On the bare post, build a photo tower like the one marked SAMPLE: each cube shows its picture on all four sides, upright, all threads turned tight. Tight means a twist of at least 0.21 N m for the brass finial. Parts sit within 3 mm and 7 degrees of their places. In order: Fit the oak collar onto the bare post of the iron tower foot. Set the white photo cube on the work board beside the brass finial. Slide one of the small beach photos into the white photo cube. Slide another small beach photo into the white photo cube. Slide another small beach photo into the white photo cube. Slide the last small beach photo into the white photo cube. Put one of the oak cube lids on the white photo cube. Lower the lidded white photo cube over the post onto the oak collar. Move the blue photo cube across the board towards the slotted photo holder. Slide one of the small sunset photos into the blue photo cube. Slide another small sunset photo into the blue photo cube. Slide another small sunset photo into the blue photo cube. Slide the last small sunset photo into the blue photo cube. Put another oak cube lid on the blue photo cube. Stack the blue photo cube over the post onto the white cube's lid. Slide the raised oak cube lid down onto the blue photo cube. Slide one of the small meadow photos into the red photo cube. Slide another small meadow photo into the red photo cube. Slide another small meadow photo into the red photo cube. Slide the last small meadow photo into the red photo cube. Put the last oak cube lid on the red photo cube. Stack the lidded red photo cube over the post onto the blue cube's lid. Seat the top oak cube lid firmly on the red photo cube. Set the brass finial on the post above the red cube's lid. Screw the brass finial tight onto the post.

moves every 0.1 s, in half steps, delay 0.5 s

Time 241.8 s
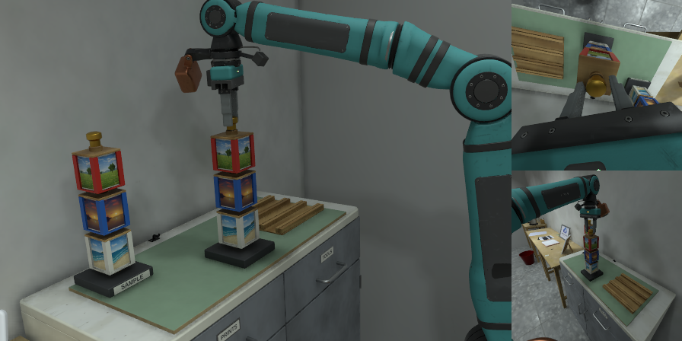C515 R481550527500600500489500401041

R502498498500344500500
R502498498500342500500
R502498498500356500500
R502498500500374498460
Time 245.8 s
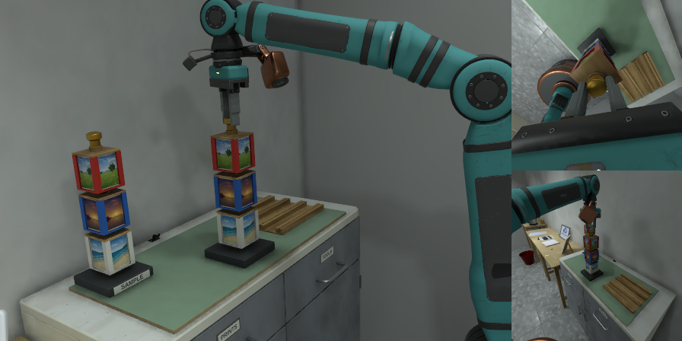C515 R481550527500600500454500589031

hold
hold
R504498499500498500500
R504498499500470500500
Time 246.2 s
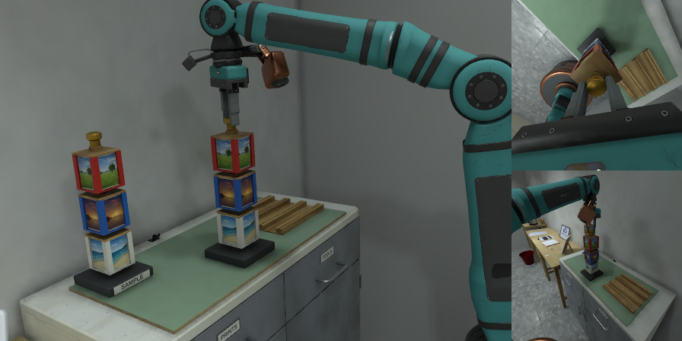C515 R481550527500600500457500590031

R502498498500428500500
R502498498500386500500
R502498498500360500500
R502498498500348500500
R502496498500344500500
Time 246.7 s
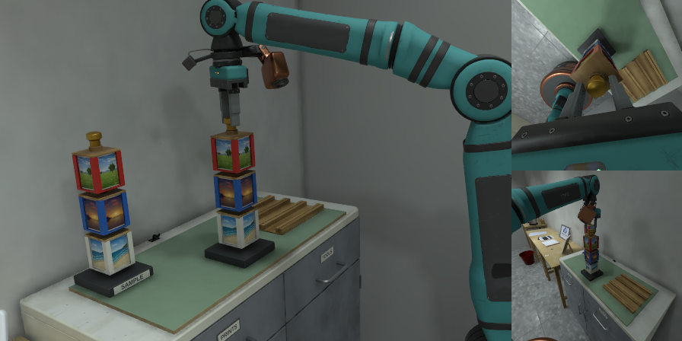C515 R480550527500600500457500590041

R502496498502342500500
R502498498502342500500
R502498498502344502500
R502498498500344500500
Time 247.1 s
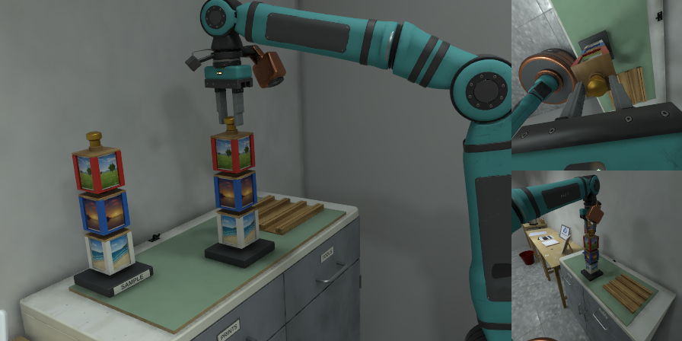C515 R481550527500600500422500562041

R502498500500344500500
R502498500500342500500
R502498500500342500500
R502498498500342500500
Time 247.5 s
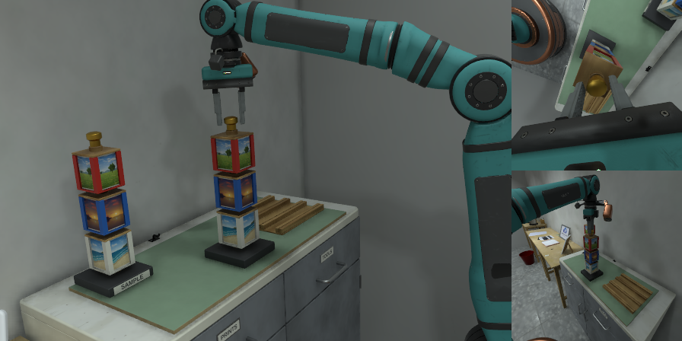C515 R481550527500600500401500486041

R502498498500344500500
R502498498500344500500
R502496498498344500500
R502496498498344500500
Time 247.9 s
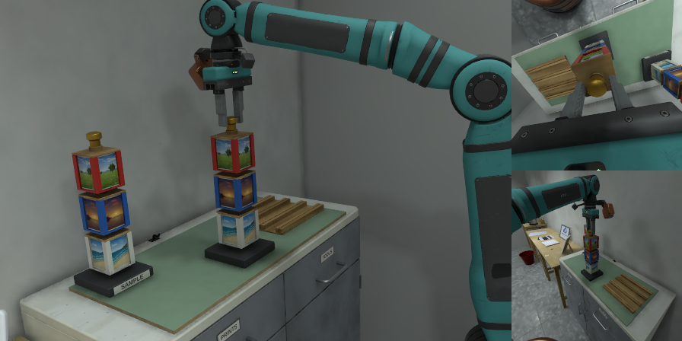C515 R481550527500600500442500418041

R502498498498342500500
R502498500500342500500
R502498500500342500500
R502498500500344500500
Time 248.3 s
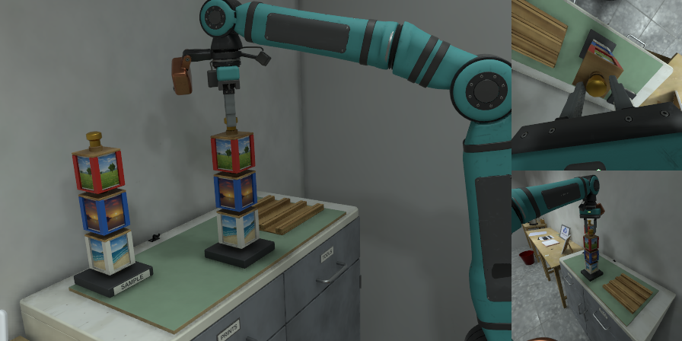C515 R481550527500600501520501402041

R502498498500356500500
R502498498500376500460
R502498498500410500500
R502498498500446500500
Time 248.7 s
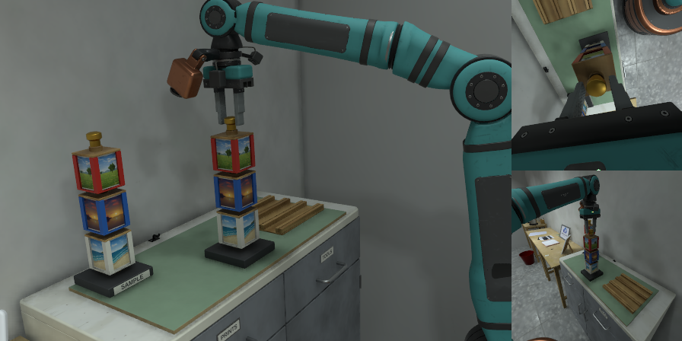C515 R481550527500600500585500447041

hold
hold
R502498498500526500500
R502498498500572500500
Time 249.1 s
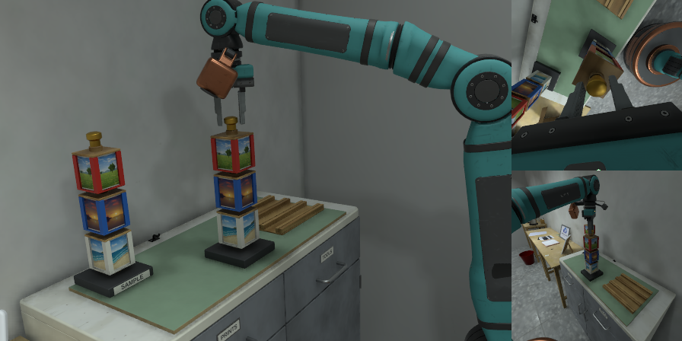C515 R481550527500600500598500521032

R502498498500614500500
R502498498498640500500
R502498498498652500500
R502498498498656500500
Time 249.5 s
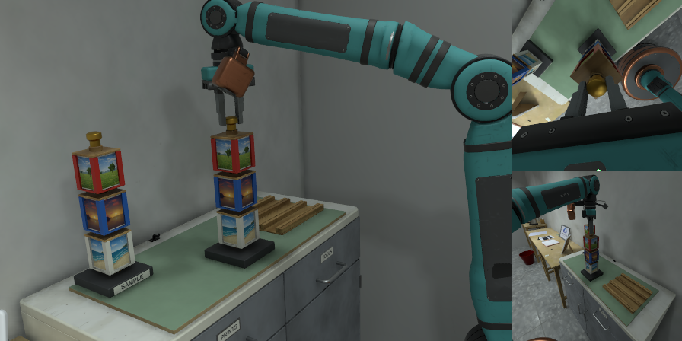C515 R481550527500600500590500543031

R502498498500656500500
R502498498500656500500
R502498498500656500500
R502498498500658500500
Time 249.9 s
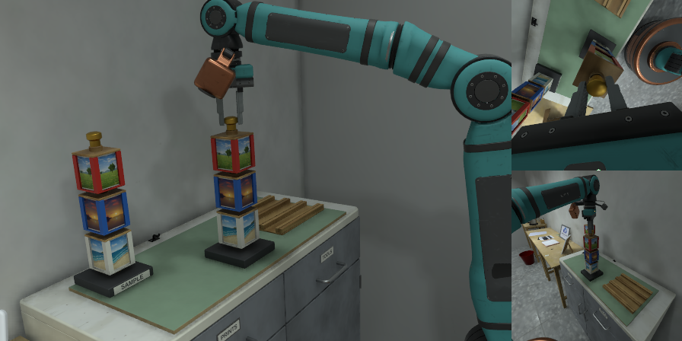C515 R481550527500600500600500500031

R502498498500658500500
R502498498500658500500
R502498498500656500500
R502498498500656500500
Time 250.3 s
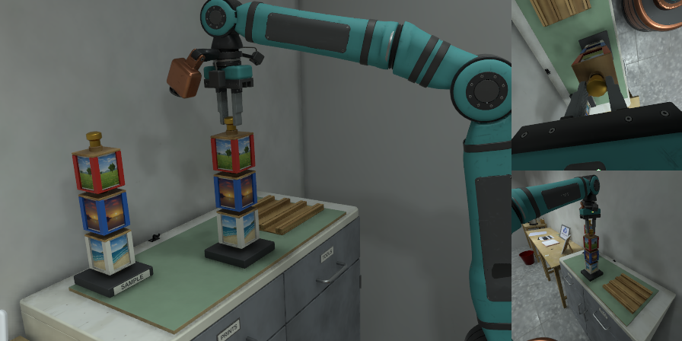C515 R481550527500600500569500428031

R502498498500656500500
R502498498500658500500
R502498498500658500500
R502498498500658500500
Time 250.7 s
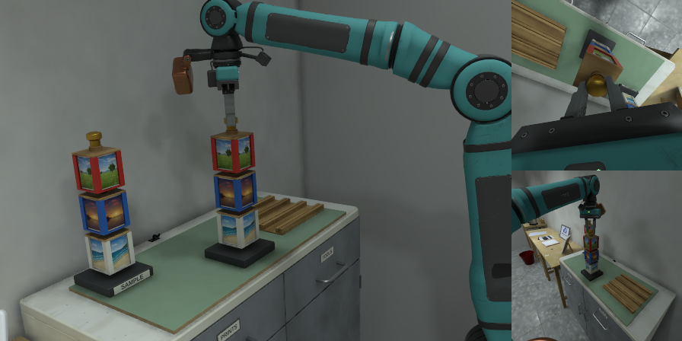C515 R481550527500600500495500400031

R502498498500658500500
R502498498500656500500
R502498498500656500500
R502498498500656500500
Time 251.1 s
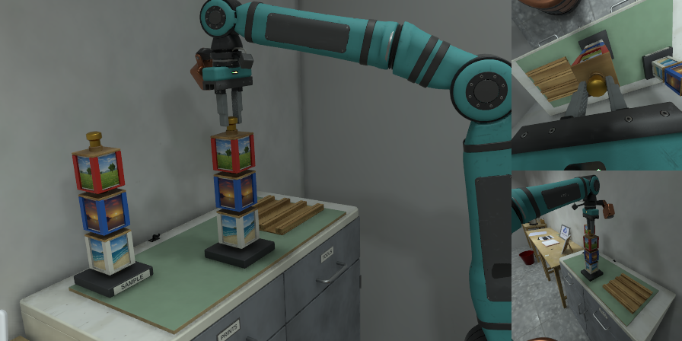C515 R481550527500600500424500435031

R502498498500644500500
R502498498500626500500
R502498498500592500500
hold
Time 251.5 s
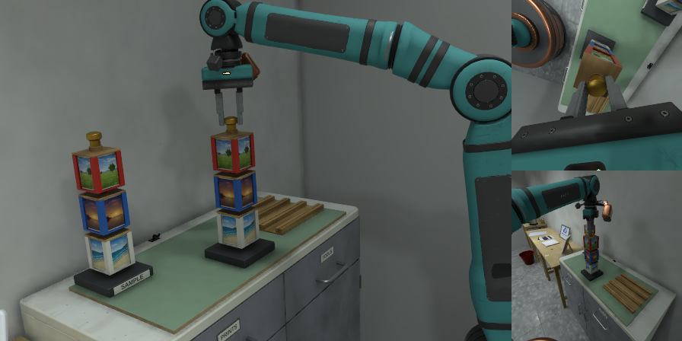C515 R481550527500600500401500511031

hold
hold
hold
hold
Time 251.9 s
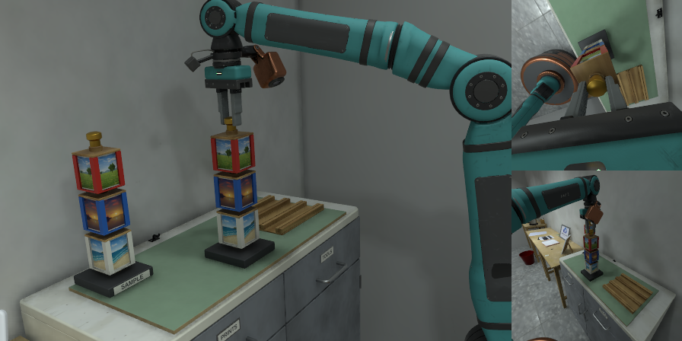C515 R481550527500600500436500577031

R502498498500502500510
hold
R502498498500500500500
R502498498500472500500
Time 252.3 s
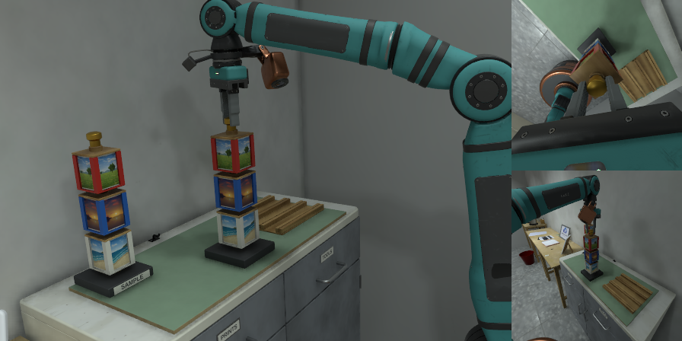C515 R481550527500600500456500590031

R502498498500428500500
R502498498500386502500
R502496498500358502500
R502496498500348502500
